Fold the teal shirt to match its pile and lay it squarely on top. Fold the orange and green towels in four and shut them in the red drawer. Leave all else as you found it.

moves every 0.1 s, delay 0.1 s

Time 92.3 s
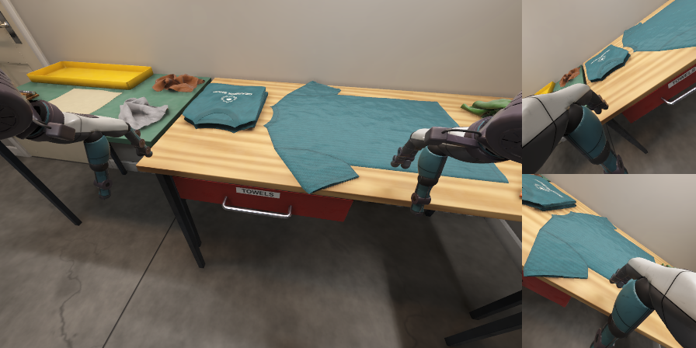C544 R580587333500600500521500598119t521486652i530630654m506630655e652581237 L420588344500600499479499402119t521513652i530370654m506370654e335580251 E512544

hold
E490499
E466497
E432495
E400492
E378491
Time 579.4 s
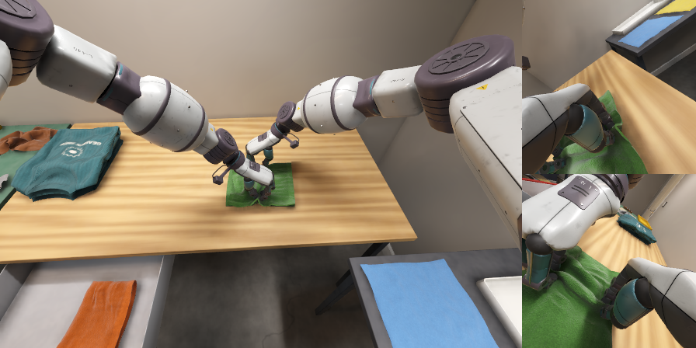C549 R497663401500600500400500499000t525543653i531565655m510562654e583545336 L498663365500600500400500498002t518454653i529432655m505431655e409522332 E500549

R500486499500499499500 L500486499
R500486499 L500487499
R499486500 L500486500
R500486501 L500486501
R500487500 L500487500
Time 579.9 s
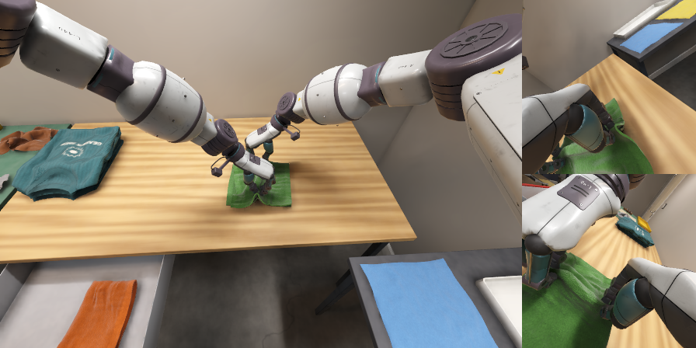C549 R497655402500600500400500498000t525543653i531565655m510562654e584538336 L498655366500600500400500498002t518454653i529432655m505431655e409515331 E500549

R501489499 L500489499e496493497
R500492499e505499499 L500492499
R500497500e505503499 L500497500
Re502502500
hold
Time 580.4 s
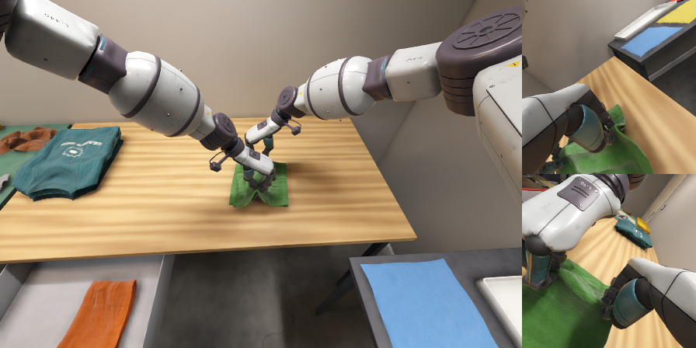C549 R497650402500600500400500498000t525543653i531565655m510562654e586536335 L498650366500600499400500498002t518454653i529432655m505431655e408511330 E500549

L500500500
hold
R500498500 L500498499
R500495500 L500495499
R500490500 L500490500
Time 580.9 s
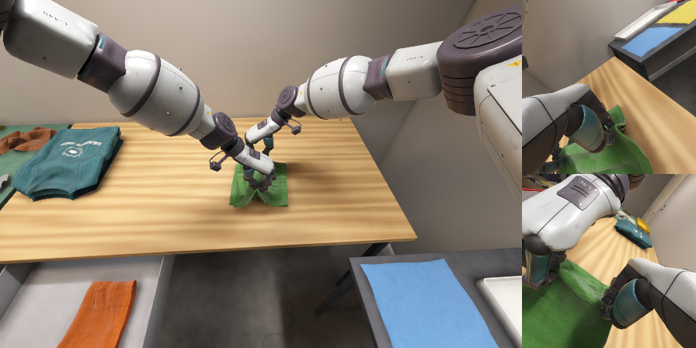C549 R497649402500600500400500498000t525543653i531565655m510562654e586535335 L498649365500600499400500498002t518454653i529432655m505431655e408511329 E500549

R500485500 L500485500
R500481500 L500481499
R500480499 L500479499
R500480499500500501500 L500480499500500500500e494487493
R500481500 L500481500e494487493
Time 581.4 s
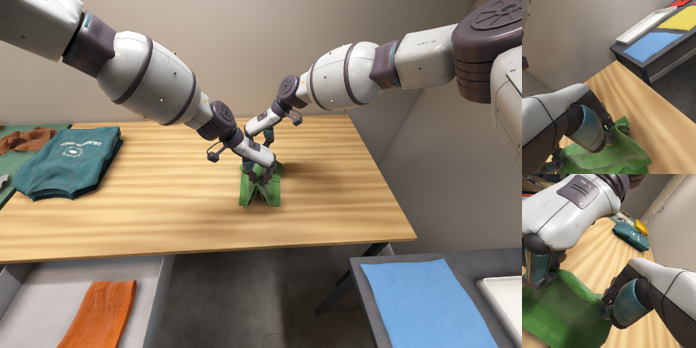C549 R497640402500600500400500498000t525543653i531565655m510562654e587529334 L498640366500600500400500498002t518454653i529432655m505431655e408504327 E500549

R500481501 L500481500
R500481500 L500481499500500500500
R501479501 L501479500
R500479500 L501480500
R500482499 L500483499
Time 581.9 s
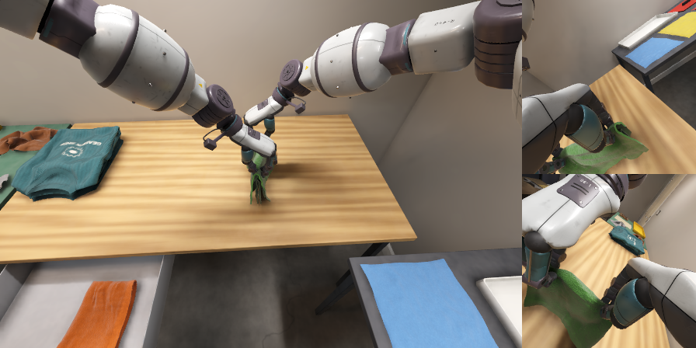C549 R497630402500600500400500498000t525543653i531565655m510562654e589523332 L498630366500600500400500498002t518454653i529432655m505431655e406496323 E500549

R500486500 L500486499
R500491500 L500491500
hold
L500499501
hold
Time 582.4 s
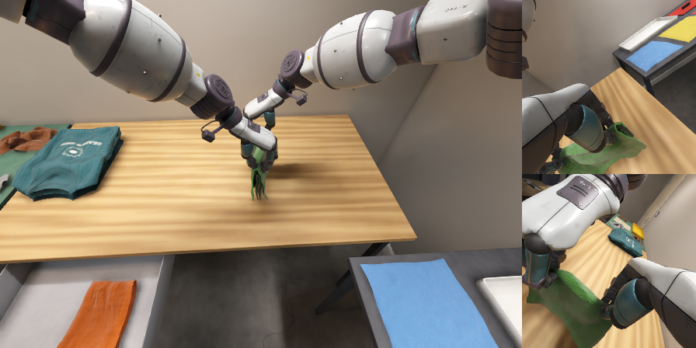C549 R497624402500600500400500498000t525543653i531565655m510562654e590519332 L498625366500600500400500498002t518454653i529432655m505431655e406491321 E500549

hold
hold
hold
hold
hold
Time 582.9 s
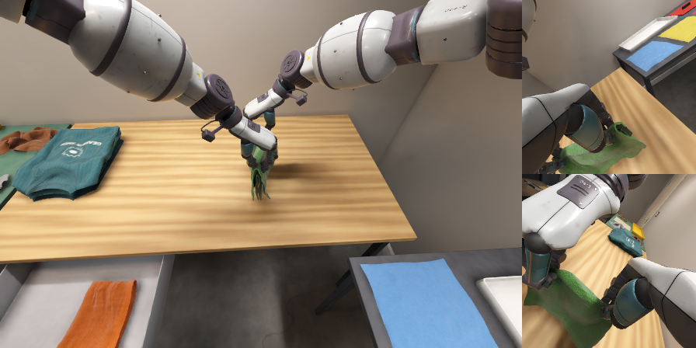C549 R497624402500600500400500498000t525543653i531565655m510562654e590519332 L498624366500600500400500498002t518454653i529432655m505431655e406491321 E500549

hold
hold
hold
hold
hold
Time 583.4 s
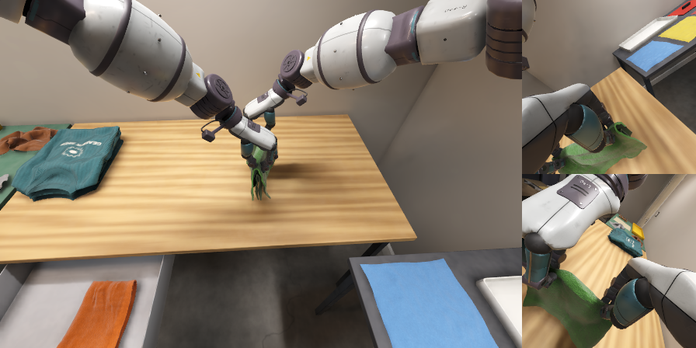C549 R497625402500600500400500498000t525543653i531565655m510562654e590519332 L498624366500600500400500498002t518454653i529432655m505431655e406491321 E500549

hold
B499501500
B492504500
B480509500
B467515500
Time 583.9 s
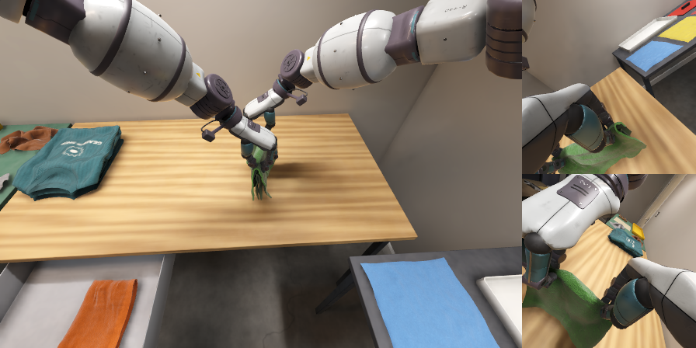C549 R497625401499600499400499498000t525543653i531565655m510562654e589519331 L498625365500600500400500498002t518454653i529432655m505431655e406491321 E500549

L498496494501500499500 B456521499
B448524499
B445526499
L499500499 B446525500
B451523500
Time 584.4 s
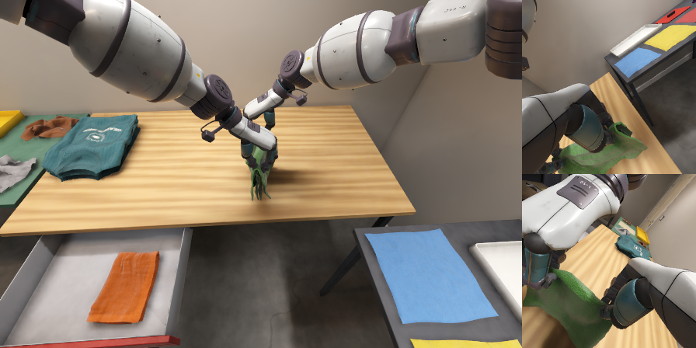C549 R497624402500600500400500498000t525543653i531565655m510562654e591519336 L498624366500600500400500498002t518454653i529432655m505431655e407492325 E500549

B460519500
B471514499
B483508499
R502503504
B501503500
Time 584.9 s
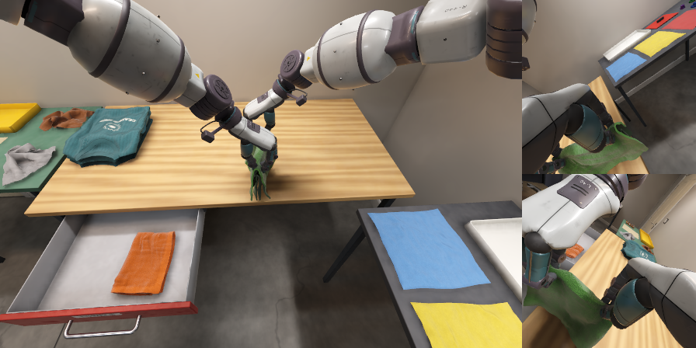C549 R497624402500600501400500498000t525543653i531565655m510562654e590519333 L498624366501600501400501498002t518454653i529432655m505431655e406492323 E500549

B502508500
B501513500
B500518501
B499523501
B499527500
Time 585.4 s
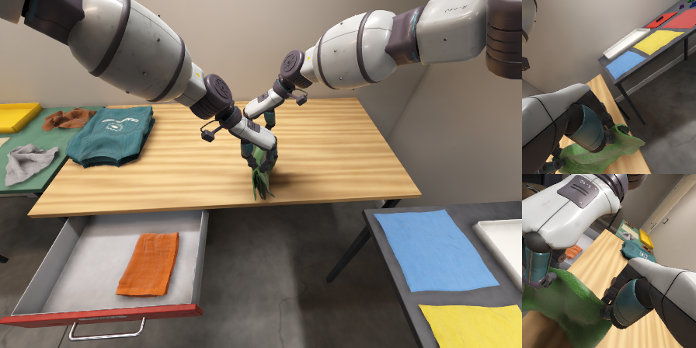C549 R497624402499600500400499498000t525543653i531565655m510562654e591519331 L498624366500600500400500498002t518454653i529432655m505431655e407491321 E500549

B499530500
B500532500
B500534500
B500536500
B500537501
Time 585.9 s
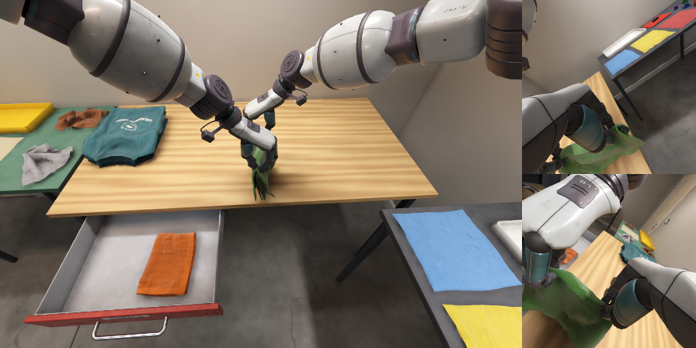C549 R497625402499600500400499498000t525543653i531565655m510562654e591519331 L498625365500600500400500498002t518454653i529432655m505431655e407492321 E500549

B500538501
B500538500
B500538500
B500536500
B500534500
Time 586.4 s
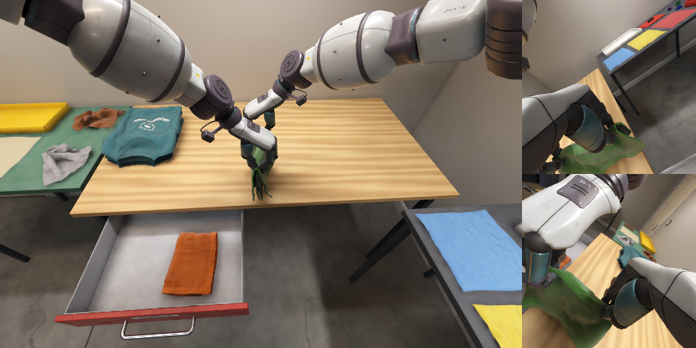C549 R497625402500600500400500498000t525543653i531565655m510562654e592519331 L498625366500600500400500498002t518454653i529432655m505431655e407492321 E500549

B500532500
B500529501
B500525501
B500521500
B500517500
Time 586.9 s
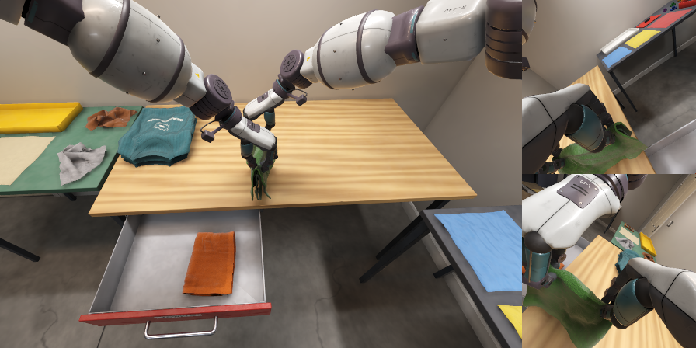C549 R497625402500600500400500498000t525543653i531565655m510562654e591519332 L498624366501600500400501498002t518454653i529432655m505431655e407492321 E500549

B500513500
B500508500
B500504500
hold
hold
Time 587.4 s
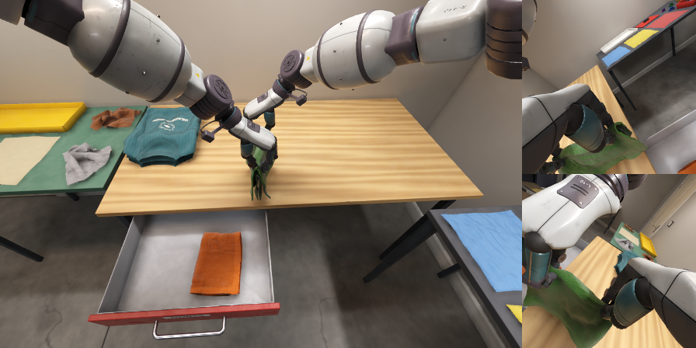C549 R497625402500600500400500498000t525543653i531565655m510562654e590519332 L498624366500600500400500498002t518454653i529432655m505431655e406492321 E500549

hold
hold
hold
hold
hold
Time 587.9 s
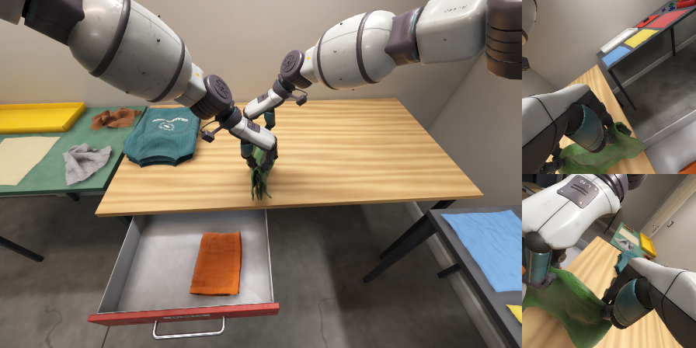C549 R497625402500600500400500498000t525543653i531565655m510562654e590519332 L498624366500600500400500498002t518454653i529432655m505431655e406492321 E500549

hold
hold
hold
hold
hold
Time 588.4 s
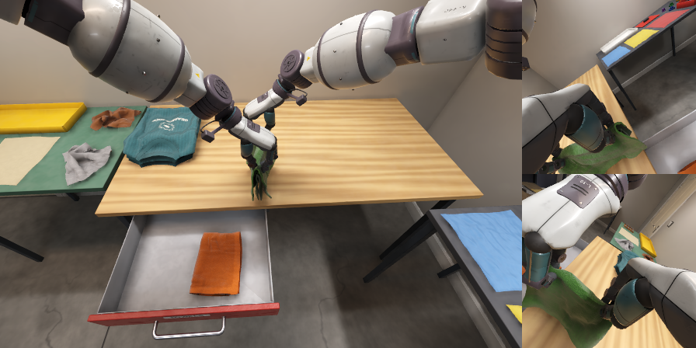C549 R497625402500600500400500498000t525543653i531565655m510562654e590519332 L498624366500600500400500498002t518454653i529432655m505431655e405492321 E500549

hold
hold
hold
hold
hold
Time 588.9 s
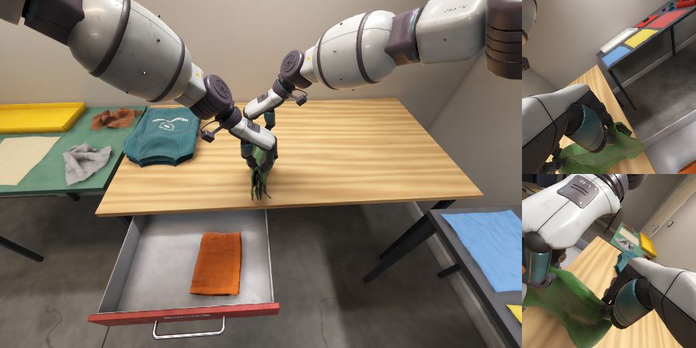C549 R497625402500600500400500498000t525543653i531565655m510562654e590519332 L498624366500600500400500498002t518454653i529432655m505431655e405492321 E500549

hold
hold
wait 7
R494500496 L494500496e492501497
R487500492 L487500492e484502494
R478499488 L478499488500500501500e475503490
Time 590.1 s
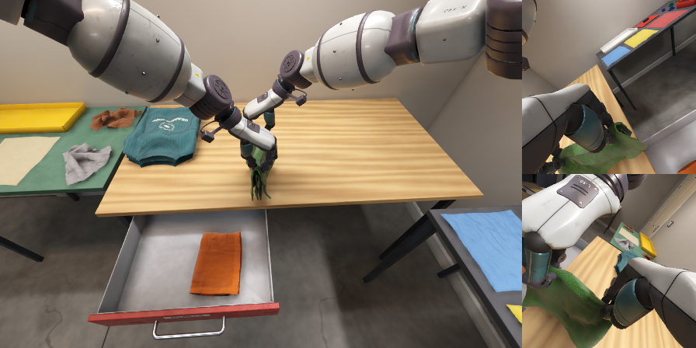C549 R496625401499600500400499498000t525543653i531565655m510562654e589519332 L497625365500600500400500498002t518454653i529432655m505431655e404492321 E500549

R472500484500500501500 L473500484e469504487
R470499482 L471499483500500501500e465505484
R470500482500500501500 L471500482e466505483
R471500482500499501500 L472500482499500501500e467505482
R472500482 L472500482499500502500e467507481
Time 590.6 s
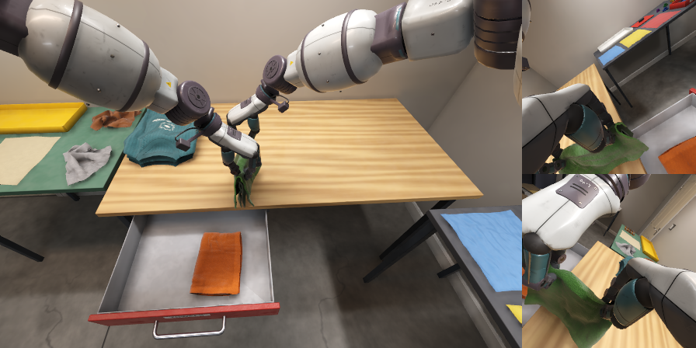C549 R483625393498600500400498498000t525543653i531565655m510562654e583516333 L484625357499600500400499498002t518454653i529432655m505431655e388494314 E500549

R472500483500500502500 L472500482e465509479
R471499482 L472500482500500501500e467508478
R471502480 L471502481e468509477
R471498482500499501500 L472498482500500502500e467509474
R472497482 L473498481e467512473
